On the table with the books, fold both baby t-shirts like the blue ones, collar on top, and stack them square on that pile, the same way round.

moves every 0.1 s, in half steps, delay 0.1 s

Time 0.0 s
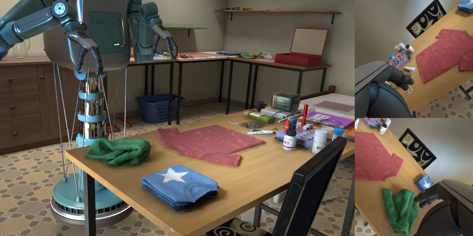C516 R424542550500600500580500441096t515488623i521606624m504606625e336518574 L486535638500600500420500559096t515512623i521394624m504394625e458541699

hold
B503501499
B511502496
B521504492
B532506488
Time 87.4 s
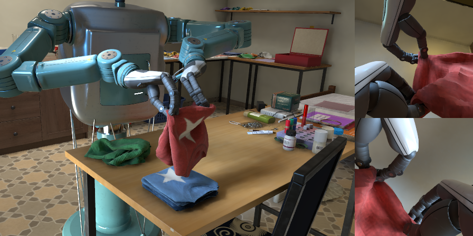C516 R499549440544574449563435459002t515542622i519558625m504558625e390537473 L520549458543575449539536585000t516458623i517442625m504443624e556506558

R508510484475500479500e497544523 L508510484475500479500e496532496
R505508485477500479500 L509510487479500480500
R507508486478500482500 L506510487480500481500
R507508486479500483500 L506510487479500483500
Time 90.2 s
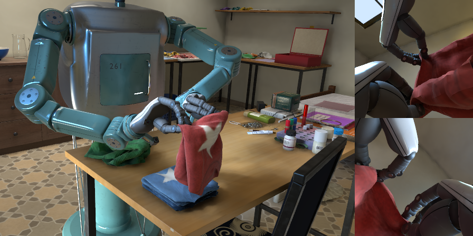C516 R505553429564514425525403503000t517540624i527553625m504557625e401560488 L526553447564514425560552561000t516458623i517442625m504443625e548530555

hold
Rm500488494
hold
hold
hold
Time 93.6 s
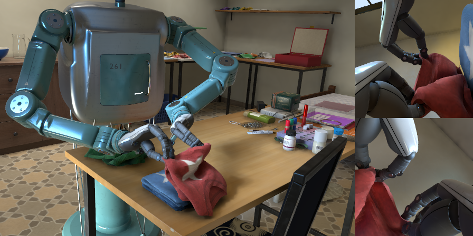C516 R497577438560539430540410485000t516540624i527552625m504556625e390567496 L518577456560539430551548571000t516458623i517442625m504443624e546539557

hold
hold
L500500500
hold
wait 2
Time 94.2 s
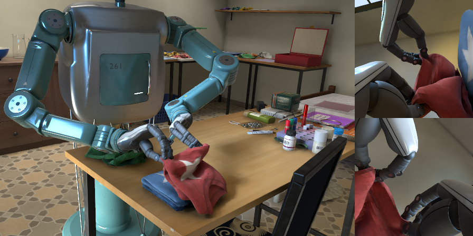C516 R496577439559541431542411483000t516540624i527552625m504556625e389567496 L517577457560540430551548571000t516458623i517442625m504443624e546538557

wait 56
R496502503 L499502502501500503500
R495504506503500504500 L496504504503500504500
R491506509504500504500 L493506510504500504500
R487508512506500505500e485508513 L488508514506500505500
R484510514508500506500 L487512518508500506500
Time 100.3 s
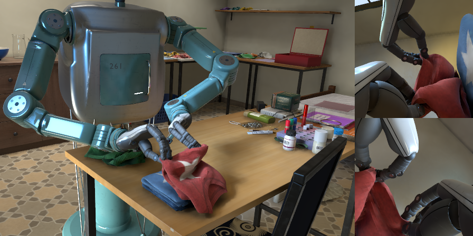C516 R495578440559543432543412481000t516540624i527552625m504556625e387568498 L516578458558543431550548572000t516458623i517442625m504443624e547538558

R484512519508500506500 L486512520510498507500
R482514518509500509500 L486514520510498507500
R482516518509500509500 L484514519510500507500
R483514516510500507500 L487514518510500507500
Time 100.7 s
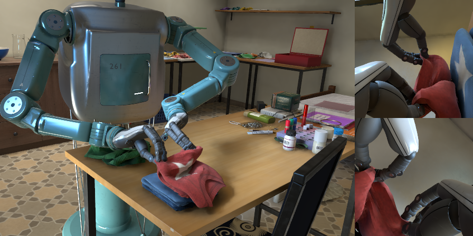C516 R492581444556550434547415476000t516540624i527552625m504556625e383568499 L513581462556550434547546575000t516458623i517442625m504443624e547539558

R486514515508500506500 L487514516507500508500
R487514513507500508500 L488514514507500508500
R487516513507500508500 L488514514508500506500
R487516513508500506500 L488516514508500506500e499498497
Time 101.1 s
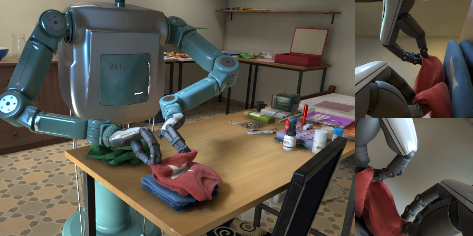C516 R488584448553558438552420471000t516540624i527552625m504556625e379567500 L510584466553558438545544578000t516458623i517442625m504443624e547540560

R487518512508500506500 L489518513508500506500
R489516513506500505500 L489516513506500505500
R487516512506500505500 L489516513506500505500
R488516510506500505500 L492516512506498505500
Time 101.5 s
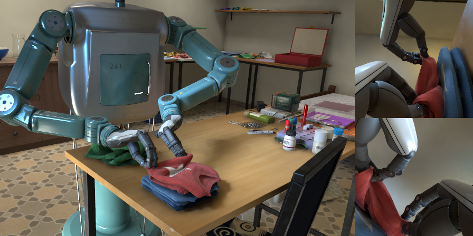C516 R486588450551563441556424467000t516540624i527552625m504555625e376567500 L507588469550563441543541580000t516458623i517442625m504443624e547540560

R492514507506500505500 L493514510506498505500
R495510506 L496510507504500504500
R496506503501500503500 L497508505504500502500
hold
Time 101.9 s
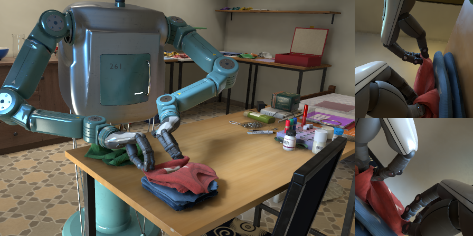C516 R484590452549566443558427464000t516541624i527552625m504555625e375566500 L506590470549566443542540582000t516458623i517442625m504443624e547541560

R498500499
hold
hold
hold
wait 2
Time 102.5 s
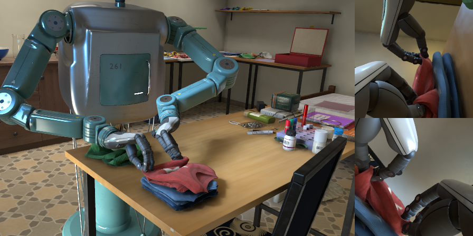C516 R484591452548567443558427464000t516541624i527552625m504555625e375566500 L505591471548567443542539582000t516458623i517442625m504443624e547541560

hold
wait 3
R500498500501502503500 L503498499500502500500
R499494502500504504500 L505496498502506501500
R501490503499506506500 L509492496504510502500
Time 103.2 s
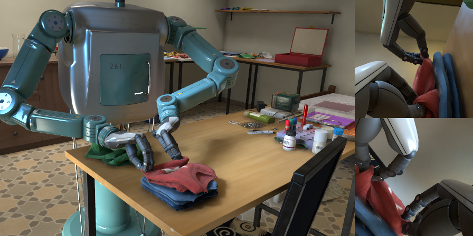C516 R484590453547568443559428463000t516541624i527552625m504555625e375566499 L506590470547567443543539581000t516458623i517442625m504443624e548541560

R500488504499508506500 L512490495503514504500
R501488507500510509500 L512488495504518504500
R500488509499512511500 L513486493505520503500
R500490509501512512500 L511490492505520503500
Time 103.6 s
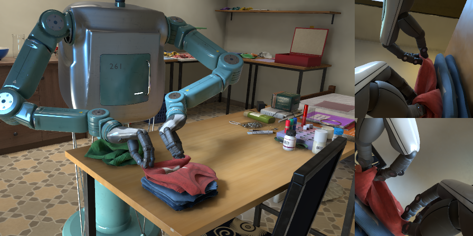C516 R484588454540570440560431460000t516541624i527552625m504555625e377566498 L507589469540570440550538578000t516458623i517442625m504443624e551537562

R499494511502510510500 L511494492505518503500
R497498510502508510500 L510498494505518503500e514474503
R497502510502508510500 L510502494504518504500
R499508511502510510500 L510506494504516504500
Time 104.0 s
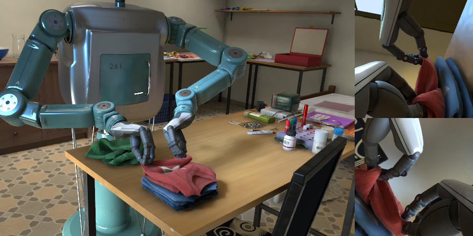C516 R483588456529573438562437454000t516541624i527552625m504555625e380567498 L508588468528573438561537571000t516458623i517442625m504443624e555531563

R499510511502510510500 L510508494504516504500
R499512511502508510500e515504501 L510510494504514504500
R499510511502506510500 L507510495505512503500
R498508508503506508500 L506508496504510502500
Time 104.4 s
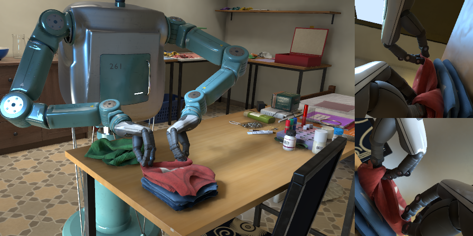C516 R483590458520576438563441449000t516541624i527552625m504555625e384568499 L509590467520576438567536565000t516458623i517442625m504443624e556530564

R497506505 L506506496502506501500
R498504504501502503500
L504502497500500500500
hold
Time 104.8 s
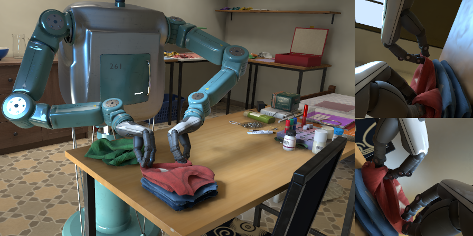C516 R482591459517577438563443447000t516541624i527552625m504555625e385569500 L509591467517577438569536563000t516458623i517442625m504443624e556531564

hold
L503500499
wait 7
L505500498501500498500t502482492i503517493m501506497
L506498496502500496500t500497499i503507498m500500499
L504498496503498495500t499508502i503497500m500496501
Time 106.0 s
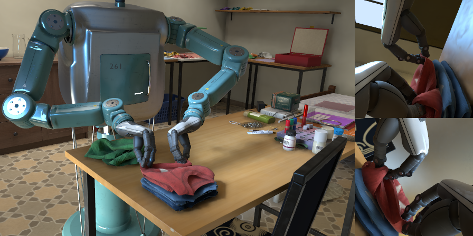C516 R482591459517577438564443447000t516541624i527552625m504555625e385569499 L509591467517577438569536563000t516458623i518442625m504443624e556530564

L504500497504498496500t498508502i502497500
L501498498504500496500t498514501i502491500m500492501
L502498496504500496500t499506500i501497500m500496500
L501498498504500496500t500507500i501493500m500493500
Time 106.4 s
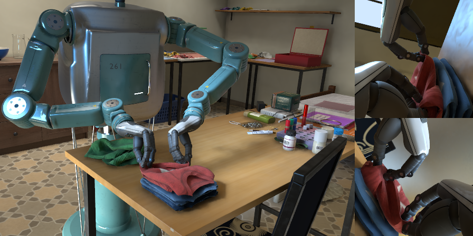C516 R482591459517577438564443447000t516541624i527552625m504555625e385569499 L510590466520578440570531565018t515469625i522436625m504437625e555526561

L501498498504500496500t500501500i500496500m500499500
L499496497504500496500t500506500i500491500m500494500
L499496497505498494500t500502500i499495500m500498500
L501496498505498494500t500507500i499491499m500493500
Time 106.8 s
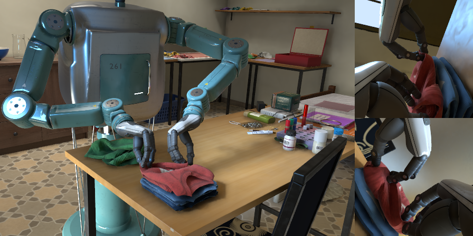C516 R482591459517577438564443448000t516541623i527552624m504555625e385569499 L510590466522579443570528565026t515473625i522430625m504433625e555523559

L500496500504500496500t500503500i499496500m500498500
L501496498504500496500t500508500i500492499m500493500
L500496500504498496500i500494500
L498490499506498496500
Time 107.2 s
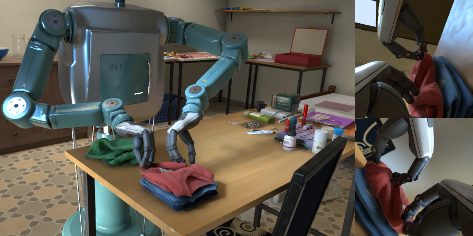C516 R482591459517577438564443448000t516541623i527551624m504555625e385569499 L510589466526580445571523567039t515479625i521423625m504427625e554518557

L496484504508498497500i500501501
L494474508512496499500i500504501
Ri493485493 L495470511513492502500
L494464513514492503500i500503500e483428485
